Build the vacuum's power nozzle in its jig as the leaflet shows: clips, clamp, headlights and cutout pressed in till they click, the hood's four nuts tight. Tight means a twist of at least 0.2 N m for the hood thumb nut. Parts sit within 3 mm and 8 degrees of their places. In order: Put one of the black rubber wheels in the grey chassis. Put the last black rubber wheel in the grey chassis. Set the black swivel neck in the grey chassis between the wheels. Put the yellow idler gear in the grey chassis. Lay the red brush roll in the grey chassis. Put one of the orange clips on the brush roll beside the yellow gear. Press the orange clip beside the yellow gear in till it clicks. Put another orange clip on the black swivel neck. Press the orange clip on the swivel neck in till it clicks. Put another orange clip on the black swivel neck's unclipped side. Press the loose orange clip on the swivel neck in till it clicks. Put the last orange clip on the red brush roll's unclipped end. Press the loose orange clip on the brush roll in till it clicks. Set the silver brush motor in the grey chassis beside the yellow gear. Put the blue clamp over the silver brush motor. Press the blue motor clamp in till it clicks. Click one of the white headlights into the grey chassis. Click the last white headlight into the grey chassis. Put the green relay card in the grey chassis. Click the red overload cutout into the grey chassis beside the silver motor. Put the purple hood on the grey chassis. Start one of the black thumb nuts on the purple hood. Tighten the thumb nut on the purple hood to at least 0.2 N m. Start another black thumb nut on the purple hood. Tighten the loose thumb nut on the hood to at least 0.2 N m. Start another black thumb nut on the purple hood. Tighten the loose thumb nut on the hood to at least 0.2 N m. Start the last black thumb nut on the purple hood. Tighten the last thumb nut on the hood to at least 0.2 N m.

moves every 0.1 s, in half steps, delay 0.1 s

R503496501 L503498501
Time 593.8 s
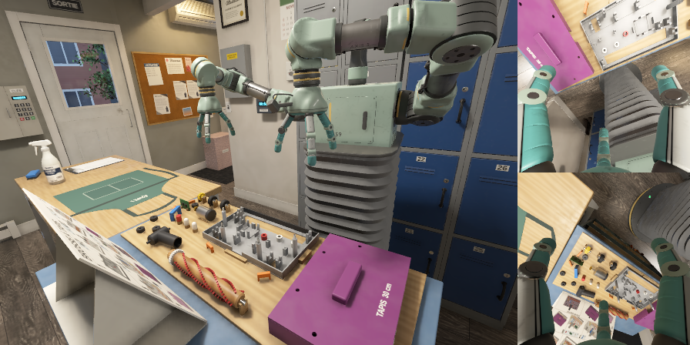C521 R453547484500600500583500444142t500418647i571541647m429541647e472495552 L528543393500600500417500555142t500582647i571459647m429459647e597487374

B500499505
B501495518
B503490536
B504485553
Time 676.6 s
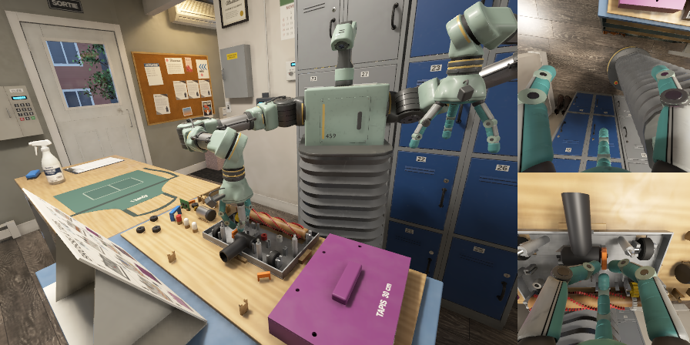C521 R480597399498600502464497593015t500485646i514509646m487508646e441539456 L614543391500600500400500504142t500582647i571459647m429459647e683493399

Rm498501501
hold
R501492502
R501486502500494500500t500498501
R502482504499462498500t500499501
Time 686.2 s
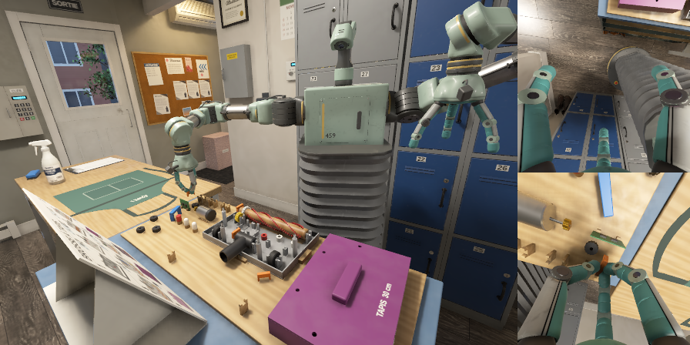C521 R427593465501600500435501576004t500485646i506504646m493505645e444529533 L613543391500600500400500504142t500582647i571459647m429459647e683493399

R589452394499496498500
R595476385499496498500
R599490383499496498500
R600494385498496496500
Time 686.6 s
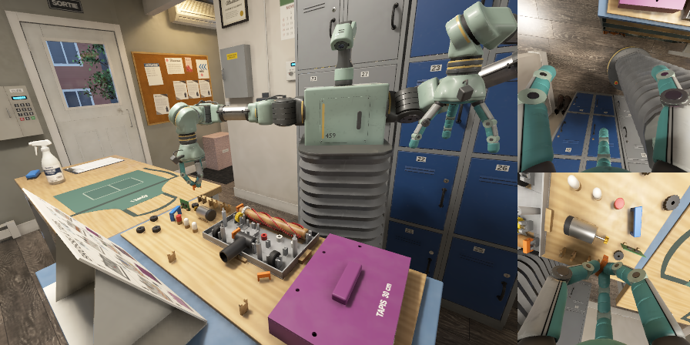C521 R440582449501600499433501574004t500485647i506504646m493505645e438528519 L613543390500600500400500504142t500582647i571459647m429459647e683493399

R601496384498496496500
R600496382498496496500
R600498382498494496500
R599496383e507502345
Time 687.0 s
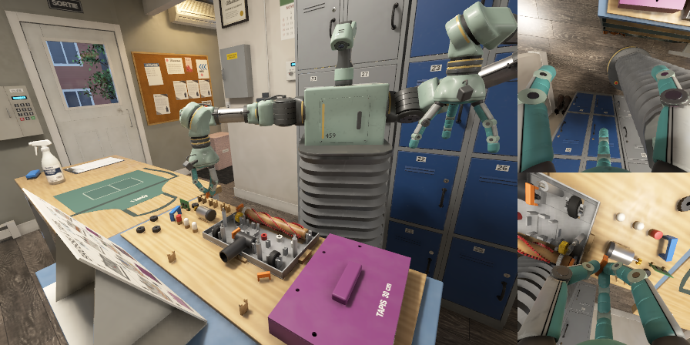C521 R456582429503600499431503572004t500485647i506504646m493505645e434529496 L613543391500600500400500504142t500582647i571459647m429459647e683493399

R599498383499494498500e518502345
R599496383497496499500i495492496e529500346
R600498382496496497500e540504349
R598502386496496497500
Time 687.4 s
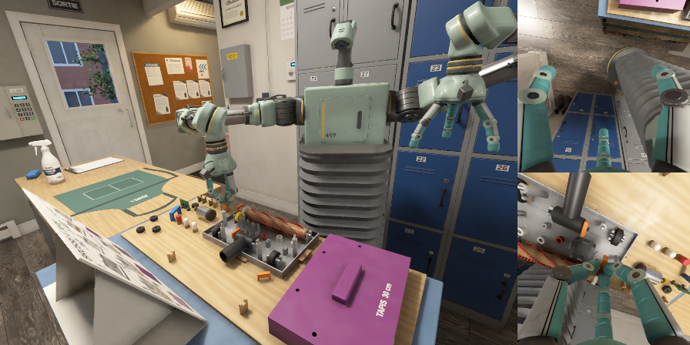C521 R473582408504600499429503570004t500485647i506504646m493505645e436529470 L614543390500600500400500504142t500582647i571459647m429459647e683493399

R590522396
R575544412499496498500
R549564445
R523566473
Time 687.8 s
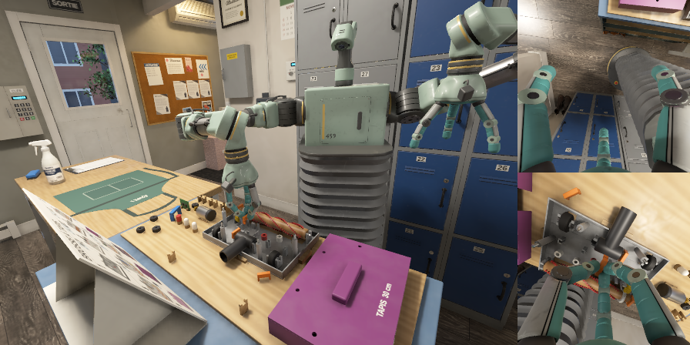C521 R488585390505600499428505569004t500485647i506504647m493505645e444531449 L614543390500600500400500504142t500582647i571459647m429459647e683493399

R505548496497500499500
hold
R499504503
hold
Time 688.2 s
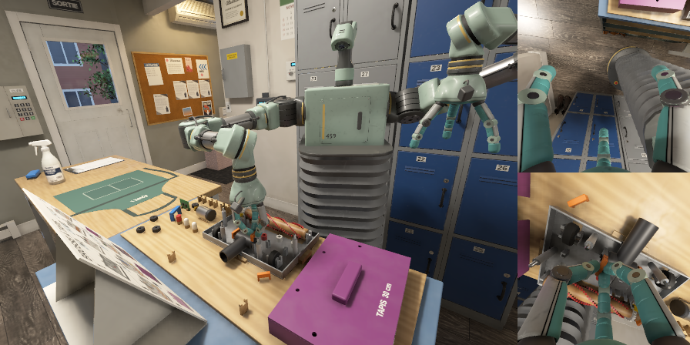C521 R491594386506600498427506568004t500485647i506504647m493505645e447537445 L614543391500600500400500504142t500582647i571459647m429459647e683493399

Rt499510495i496492496m506493495
hold
R501500502496500502500
R502504504495502503500
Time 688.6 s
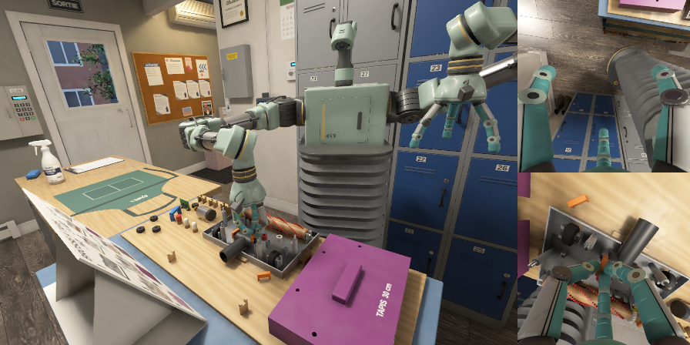C521 R491595386506600498427506568004t500485647i506504647m493505644e447537445 L614543390500600500400500504142t500582647i571459647m429459647e683493399

R500506504
R500508504
R501508502
R501508502t500508496i497495497m504494496
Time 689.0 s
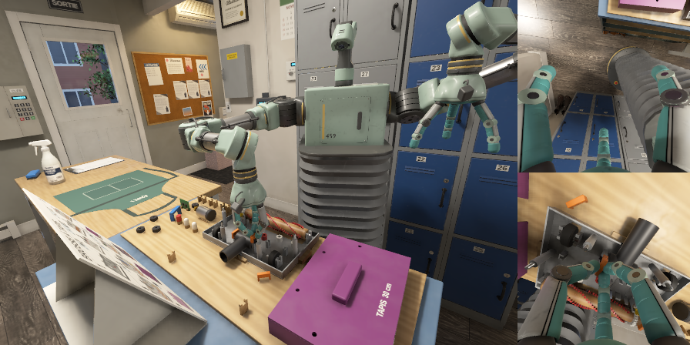C521 R491596386505600495428507569004t500485647i506504646m493504644e446538446 L614543391500600500400500504142t500582647i571459647m429459647e683493399

R501506502t500503499i499498499m501498499
R501502502t500499500i501500500m499500500
Rt500498500i502501500m498501500
Rt500497499i503502500m497502500
